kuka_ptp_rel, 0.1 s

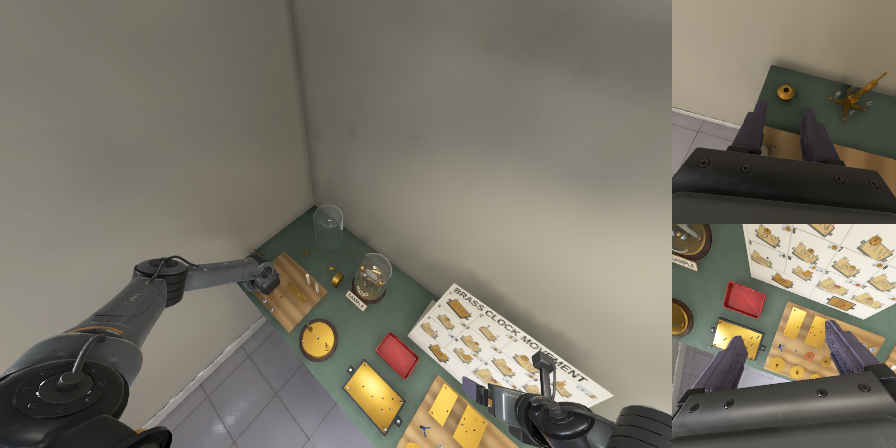R joints 89 62 -101 129 -70 -19 -46, 404 -248 347, 24 9 -97, 35 -94 0, 94. L joints 29 48 -74 65 -50 -68 4, 342 571 56, -2 77 -64, 100 -4 -7, 42. Torso joints 742. Base. Camera 221 40 966, 49 32 -81, 55 -84 0

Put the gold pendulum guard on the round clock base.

L: PTP_REL {A1 0.34, A2 -1.67, A3 -0.43, A4 -4.47, A5 2.26, A6 0.86, A7 -0.75}
